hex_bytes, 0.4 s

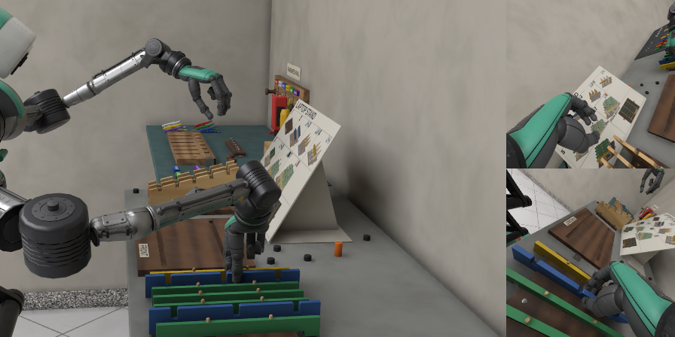R -16 493 1248, -1 100 0, -17 0 99, 6, tips 15 35 125, 24 57 126, 6 57 126, -10 40 66, -21 39 60. L -85 285 1794, 35 92 -16, -84 39 38, 18, tips 15 -30 124, 23 -63 125, 6 -63 125, -10 -41 66, -22 -39 60. Base. Camera 531, 1 23 97, 100 -3 0

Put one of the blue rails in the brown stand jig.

8007FD804800800800FFF80683C7DD7F58027EC8018017E88017F57E080A8007D588F8B79B0756976BCBCFC800800800800800800800800800800800800800800800800800800
